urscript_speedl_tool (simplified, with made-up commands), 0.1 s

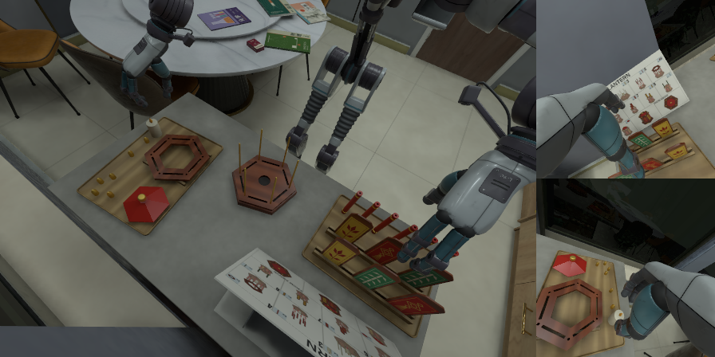R -297 514 594, 0 100 0, -86 0 -51, 50, tips 22 24 153, 34 94 154, 9 94 154. L 321 395 159, 0 100 0, 57 0 82, 119, tips 22 14 152, 30 -130 154, 6 -130 154. Base. Camera 704, 8 85 53, 100 -9 0

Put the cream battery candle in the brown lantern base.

right: speedl(in_tool([-0.039, 0.061, 0.104, 0.02, 0.03, 0.35]), a=5)
right: rq_move(135)
right: set_thumb([0.000, 0.000, 0.000])
right: set_index([0.000, 0.000, 0.000])
right: set_middle([0.000, 0.000, 0.000])
left: speedl(in_tool([0.000, 0.000, 0.000, 0.00, 0.00, 0.00]), a=5)
left: rq_move(0)
left: set_thumb([0.000, 0.000, 0.000])
left: set_index([0.000, 0.000, 0.000])
left: set_middle([0.000, 0.000, 0.000])
set_base([0.000, 0.000, 0.00])
